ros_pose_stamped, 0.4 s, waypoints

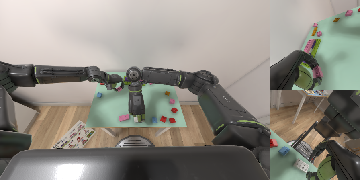R 275 -28 867, 0 -1 -100, -99 -11 0, 54, tips 15 12 125, 24 81 125, 7 82 125, -10 40 66, -22 40 59. L 470 106 831, -1 -2 -100, -66 75 0, 26, tips 15 -25 124, 24 -66 126, 7 -67 125, -10 -43 56, -22 -42 51. Base. Head -1 55. Camera 95 0 1345, 57 -1 -82, -2 -100 0
right_pose: {position: {x: 0.2750, y: -0.0280, z: 0.8670}, orientation: {x: 0.744, y: -0.668, z: 0.001, w: 0.004}}
right_gripper: {position: 0.0544}
right_thumb: {thumb_x: 0.0152, thumb_y: 0.0120, thumb_z: 0.1245}
right_index: {index_x: 0.0236, index_y: 0.0813, index_z: 0.1251}
right_middle: {middle_x: 0.0067, middle_y: 0.0815, middle_z: 0.1254}
right_ring: {ring_x: -0.0100, ring_y: 0.0403, ring_z: 0.0657}
right_little: {little_x: -0.0218, little_y: 0.0396, little_z: 0.0593}
left_pose: {position: {x: 0.4699, y: 0.1061, z: 0.8309}, orientation: {x: 0.354, y: -0.935, z: 0.005, w: 0.010}}
left_gripper: {position: 0.0259}
left_thumb: {thumb_x: 0.0148, thumb_y: -0.0252, thumb_z: 0.1242}
left_index: {index_x: 0.0240, index_y: -0.0655, index_z: 0.1257}
left_middle: {middle_x: 0.0068, middle_y: -0.0667, middle_z: 0.1248}
left_ring: {ring_x: -0.0098, ring_y: -0.0429, ring_z: 0.0558}
left_little: {little_x: -0.0218, little_y: -0.0416, little_z: 0.0509}
base: {forward: 0.0000, left: 0.0000, turn_left: 0.000}
head: {pan: -0.016, tilt: 0.960}

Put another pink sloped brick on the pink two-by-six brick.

right_pose: {position: {x: 0.2752, y: -0.0282, z: 0.8672}, orientation: {x: 0.744, y: -0.668, z: 0.001, w: 0.004}}
right_gripper: {position: 0.0549}
right_thumb: {thumb_x: 0.0152, thumb_y: 0.0121, thumb_z: 0.1246}
right_index: {index_x: 0.0236, index_y: 0.0814, index_z: 0.1251}
right_middle: {middle_x: 0.0067, middle_y: 0.0819, middle_z: 0.1252}
right_ring: {ring_x: -0.0100, ring_y: 0.0403, ring_z: 0.0659}
right_little: {little_x: -0.0216, little_y: 0.0396, little_z: 0.0593}
left_pose: {position: {x: 0.5788, y: 0.0781, z: 0.8256}, orientation: {x: 0.628, y: -0.778, z: 0.007, w: 0.003}}
left_gripper: {position: 0.0120}
left_thumb: {thumb_x: 0.0182, thumb_y: -0.0513, thumb_z: 0.1161}
left_index: {index_x: 0.0218, index_y: -0.0507, index_z: 0.1208}
left_middle: {middle_x: 0.0056, middle_y: -0.0561, middle_z: 0.1203}
left_ring: {ring_x: -0.0100, ring_y: -0.0431, ring_z: 0.0557}
left_little: {little_x: -0.0210, little_y: -0.0408, little_z: 0.0516}
base: {forward: 0.0001, left: 0.0001, turn_left: 0.000}
head: {pan: -0.019, tilt: 0.958}
